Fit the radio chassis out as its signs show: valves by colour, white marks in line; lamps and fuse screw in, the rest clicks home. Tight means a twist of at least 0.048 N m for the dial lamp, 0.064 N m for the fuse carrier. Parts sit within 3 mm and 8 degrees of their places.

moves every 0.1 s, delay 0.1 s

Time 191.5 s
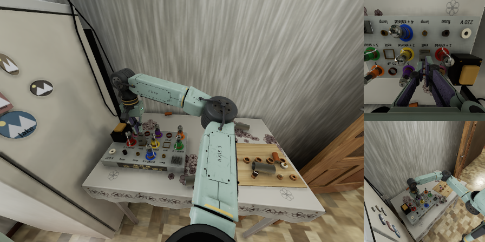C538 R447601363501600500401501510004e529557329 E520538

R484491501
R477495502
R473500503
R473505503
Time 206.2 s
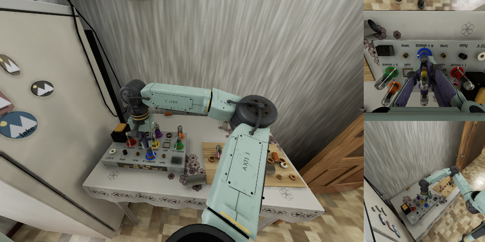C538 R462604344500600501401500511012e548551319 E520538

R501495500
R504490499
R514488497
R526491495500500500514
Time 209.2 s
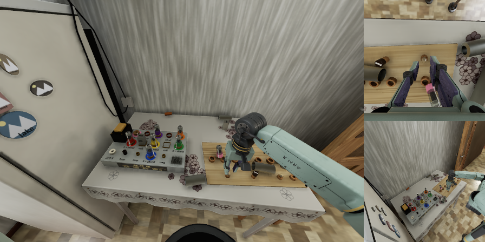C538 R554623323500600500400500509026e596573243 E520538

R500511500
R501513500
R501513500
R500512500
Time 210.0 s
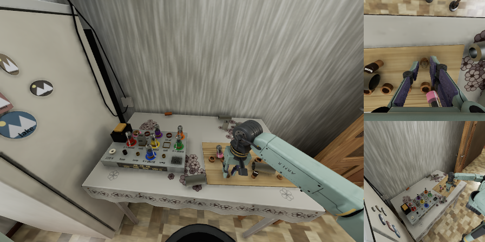C538 R554631323500600500400500509026e596577243 E520538

R500500500500500500482
hold
hold
hold
hold
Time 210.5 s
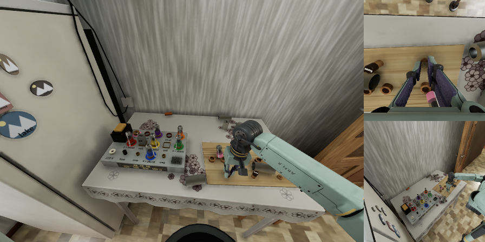C538 R554631323500600500400500509015e596577243 E520538

hold
hold
hold
R500494500
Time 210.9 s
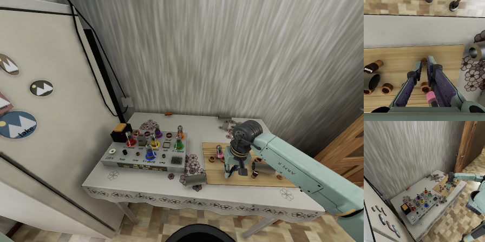C538 R554631323500600500400500509013e596577243 E520538

R499486500
R497478501
R493472502
R483468503500496500500
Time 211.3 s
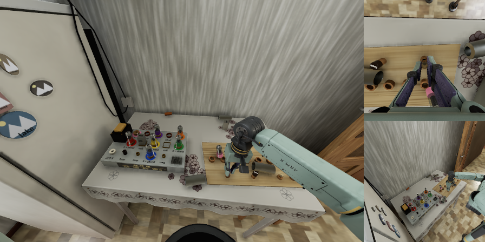C538 R554626323500600500400500509013e596574244 E520538

R471467506500491500500
R461470508500489500500
R454473509500489500500
R450478510499490500500
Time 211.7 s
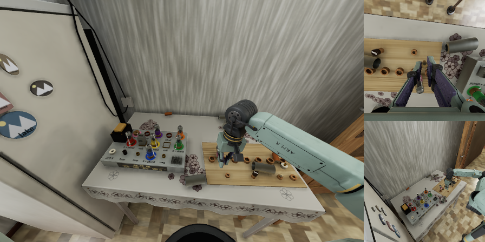C538 R542612326501600500400501498013e594565253 E520538

R449482510499490501500
R448485510500489501500e482482544
R448486510501489501500
R448488511500490501500
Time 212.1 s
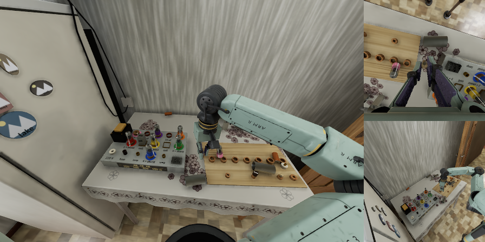C538 R520603330501600500402501482013e588557273 E520538

R446489511500490501500
R446491511500489500500
R447492510500489500500
R447493510501490501500e463488537
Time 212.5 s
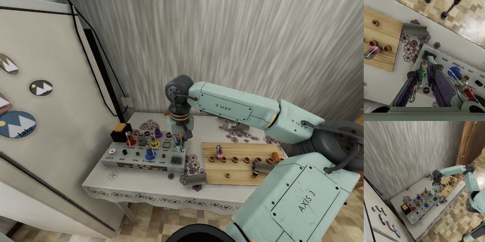C538 R500598334501600500405500469013e575550294 E520538

R446494511501490501500e460489535
R445495511500489501500e457492534
R446497511500489501500
R446499511501489501500
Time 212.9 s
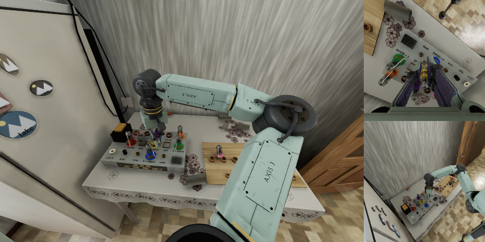C538 R473595340501600499412500452013e557545310 E520538

R447502511501489500500
R454511510501490500500
R465523508501490501500
R481532505500489501500
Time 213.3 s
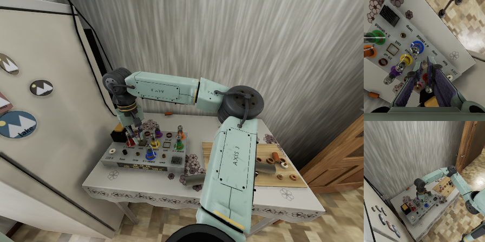C538 R453596344501600499420501440013e537546322 E520538

R494536502500489501500
R500531500501489501500
R501523500501490501500
R501514500500493500500
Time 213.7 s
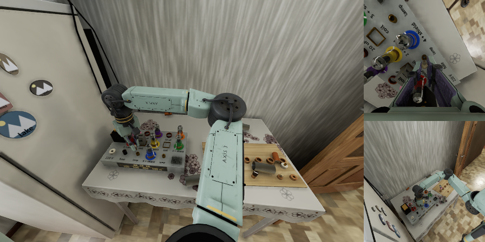C538 R445609345500600500431500428013e534554327 E520538

R501507501500496500500
R500502500500498500500
R500500500
hold
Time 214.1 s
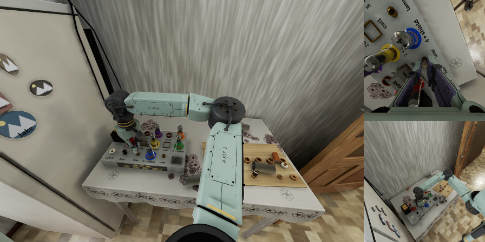C538 R446614345500600500438500422013e534556327 E520538

hold
hold
R500503500
R500506501
R500506501
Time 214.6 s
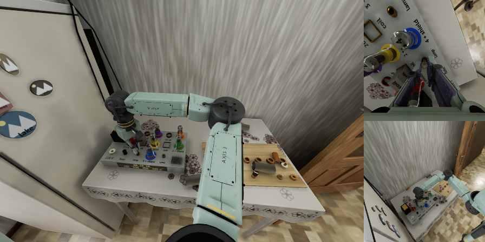C538 R446615346500600500438500422013e534556327 E520538

R500506500
R500506499
R500506500
R500504500
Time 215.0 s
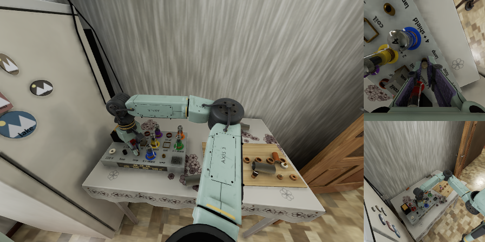C538 R445617346500600500438500422013e534558328 E520538

hold
hold
R501503500500505500500
R501503500500514500500e500494498
R501503500500530500500
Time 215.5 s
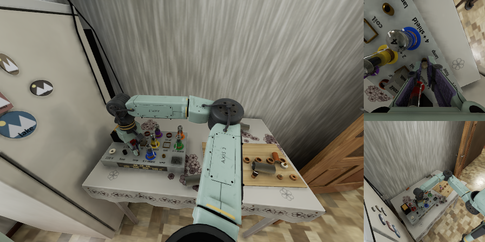C538 R445618346500600500436500423012e534558328 E520538

R501503500500545499500
R501503500500552499500
R500503500500553500500e500499500
R500503500500555500500e501502501
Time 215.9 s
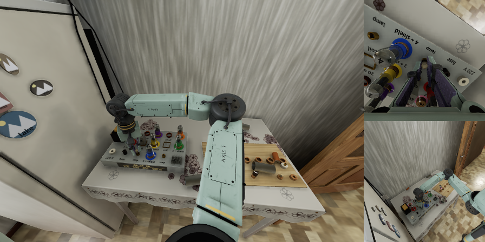C538 R445618346500600500407500462012e534553326 E520538

R500503500500554500500
R500503500500554500500e499503501
R500503500500554500500
R500503500500554500500e500497499
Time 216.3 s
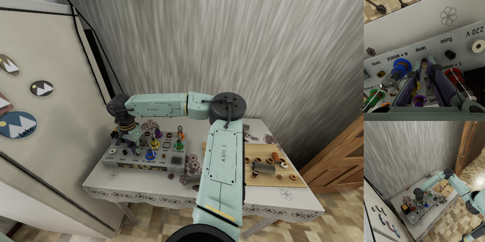C538 R446618346500600500413500550012e534553327 E520538

R499503500500555500500e501503501
R499503500500554500500e500503501
R499503501500554500500e500500500
R499503501500554500500e502504501
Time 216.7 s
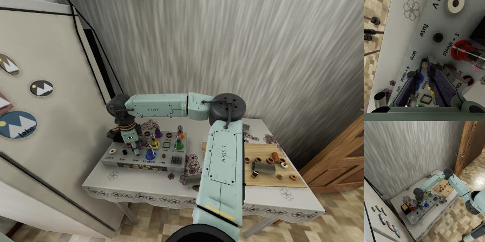C538 R446618345501600500476500597012e533553326 E520538

R499503501500555500500
R499503501501553500500e500497499
R499503501501554500500e501504501
R499503502500554500500
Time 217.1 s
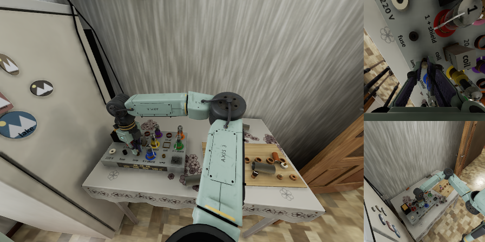C538 R446618345501600499544500590012e533552326 E520538

R500503502500554500500e500497499
R500503502501554500500e502505501
R500503502501554500500
R500503502500554500500e500502501
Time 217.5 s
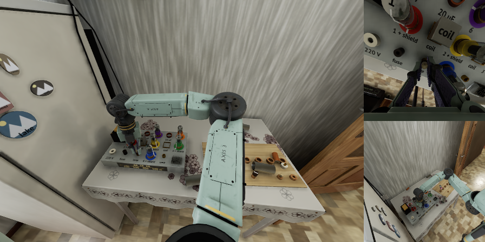C538 R446618345500600500598500521012e534553326 E520538

R500503502500555500500e501505502
R501503502501554500500
R501503501501554499500e500500500
R501502501500554499500e500506502
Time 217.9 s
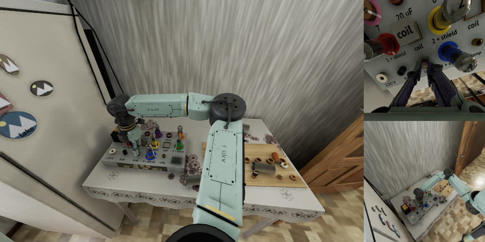C538 R445618345500600500583500444012e534552326 E520538

R501502501500551500500
R501502501500532500500
hold
hold
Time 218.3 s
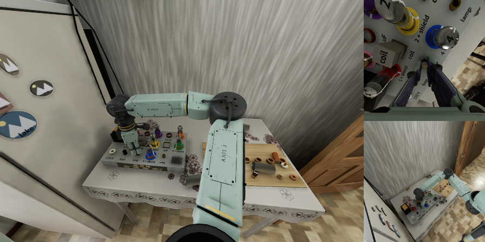C538 R445618345500600500533500406012e534552326 E520538

hold
R500500500
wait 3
R500500500500500500510
R500500500500500500509
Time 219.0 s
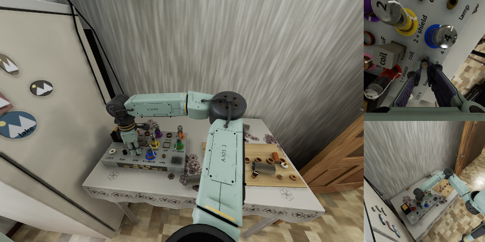C538 R445618345500600500529500404012e533551326 E520538

hold
hold
R500501500500492500500
R501502501500470500500
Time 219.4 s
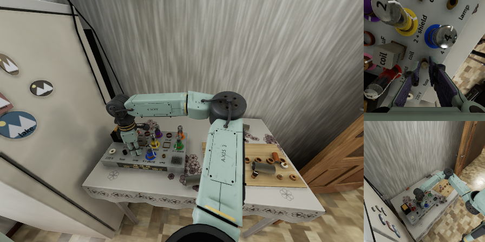C538 R445618345500600500530500405022e533551326 E520538

R501502501500452500500
R501501500500446500500
R500500500500444500500
R500500500500443500500
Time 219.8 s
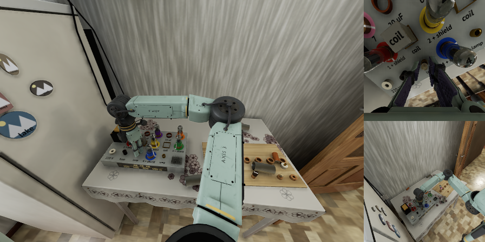C538 R446619346500600500584500446022e534556327 E520538

R500501500500444500500e500515504
R500500500500444500500
R500500500500445500500
R500500500500446500500
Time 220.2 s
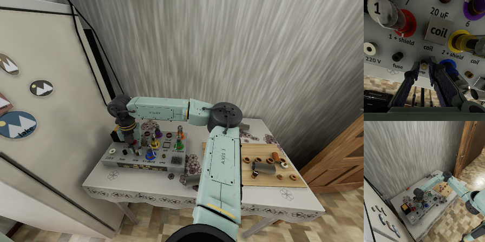C538 R446619346500600500596500527022e534562329 E520538

R500500500500445500500
R500500500500444500500
R500500500500445500500e498513503
R499500500500445500500
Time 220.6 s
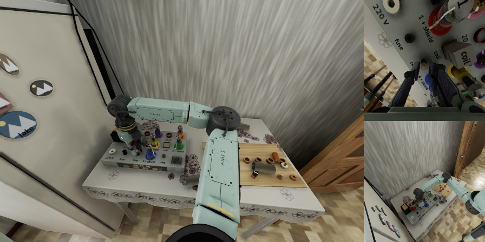C538 R446619346500600500545500589022e534566330 E520538

R500501499500444500500
R500500500500444500500
R500500500500445500500
R500500500500444500500
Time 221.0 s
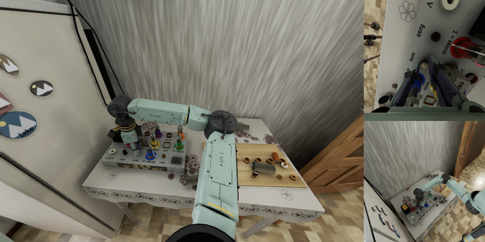C538 R446619346500600500465500594022e534571331 E520538

R500500500500444500500e500500500
R500500500500444500500e500493499
R500500500500445500500
R500500500500445500500
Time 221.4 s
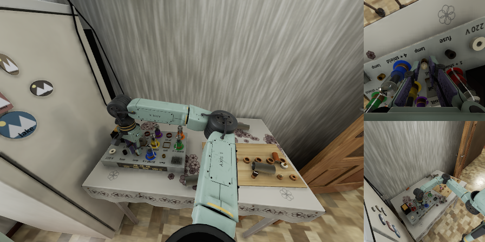C538 R446619346500600500407500536022e534571331 E520538

R500500500500445500500
R500500500500444500500
R500500500500453500500e502490498
R500500500500474500500
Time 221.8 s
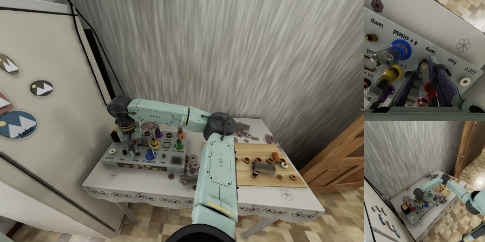C538 R445619345500600500410500457022e533573331 E520538

hold
hold
R500500500500501500487
R500500500
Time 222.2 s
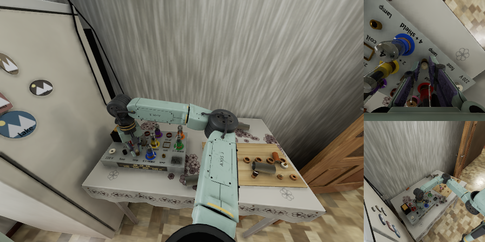C538 R446619345500600500417500445021e534570330 E520538

R500500500500500500500
hold
hold
hold
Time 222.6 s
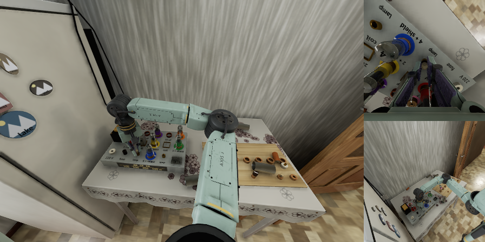C538 R446619346500600500417500445012e534570330 E520538

R500500500500509500496
R500500500500530500500
R500500500500547500500
R500500500500554500500
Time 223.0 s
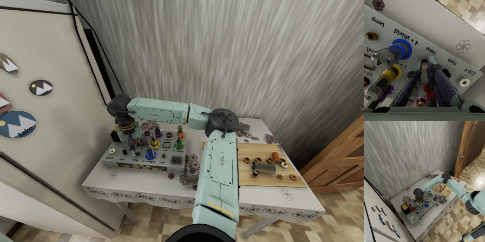C538 R446619346500600500404500472012e534569330 E520538

R500500500500555500500
R500500500500555500500
R500500500500555500500
R500500501500555500500
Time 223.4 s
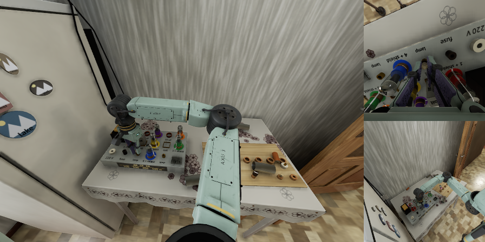C538 R446619345500600500414500551012e534564329 E520538

R499500501500556500500
R499500501500555500500
R500500501501555500500
R500500501501556500500
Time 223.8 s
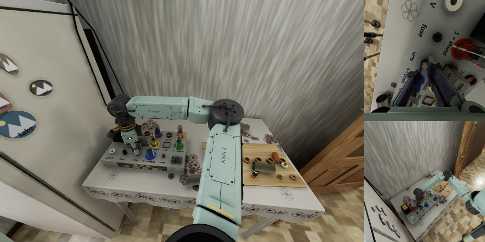C538 R446619345500600500481500598012e534559328 E520538

R500500501500556500500
R500500501500555500500
R500500501500556499500e500498500
R500500501500555499500e500503502
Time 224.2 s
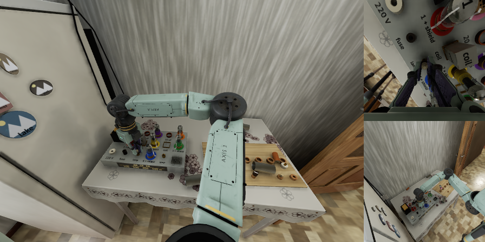C538 R446619345500600500560500580012e534552326 E520538

R500500501500556500500
R500500501501556500500e500500500
R500500501501554499500e500503501
R501500501500554500500e500498499
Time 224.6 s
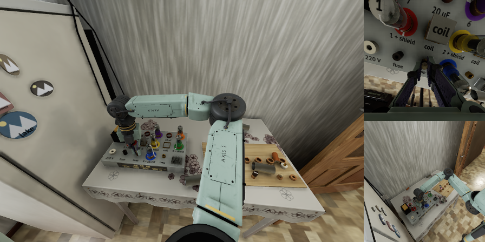C538 R446619345500600500600500509012e534553326 E520538

R501500501500555500500e501502500
R501500501500556500500
R501500501500556500500e498491497
R501500501500555499500e500500500
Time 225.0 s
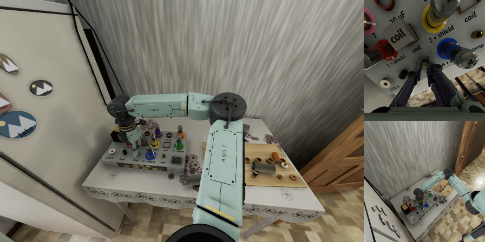C538 R445619345500600500574500433012e534552326 E520538

R501500501500547499500e500505502
R501500501500526500500
hold
hold
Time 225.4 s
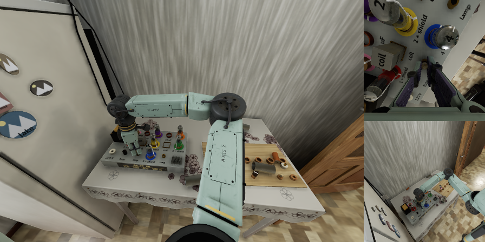C538 R445619346500600500529500404012e534553326 E520538

R501500500500500499510
R501500500500500499509
R500500500501499500500
R500500500
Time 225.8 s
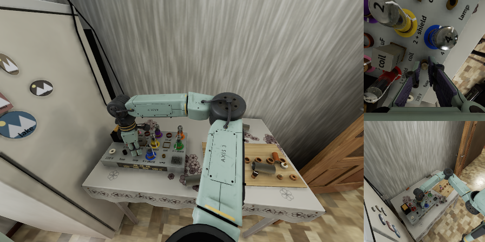C538 R446619346500600500528500404021e533552326 E520538

R500500500500498500500
R500500500499481500500
R500500500500459500500
R500500500500448500500
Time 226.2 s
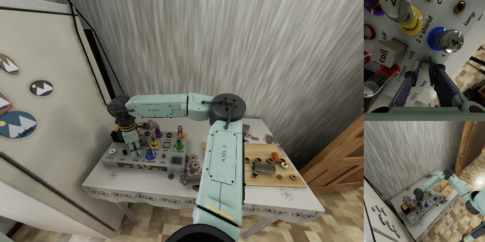C538 R446619346500600500548500412021e534553326 E520538

R500500500500446500500
R499500500500444500500
R500501500500444500500e501515504
R500500500500445500500
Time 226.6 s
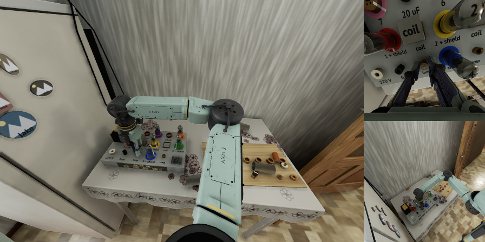C538 R446619346500600500597500476021e534559328 E520538

R500500500500446500500
R500500500500444500500
R500500500500443500500
R500500499500444500500e498513503
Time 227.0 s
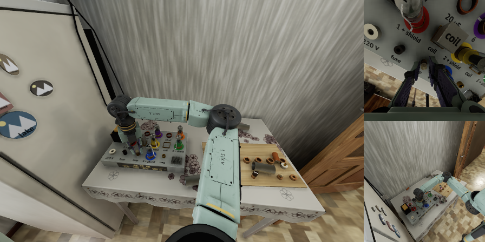C538 R446619346500600500584500555021e534564329 E520538

R500501500500445500500
R500500500500444500500
R500500500500445500500
R500500500500444500500
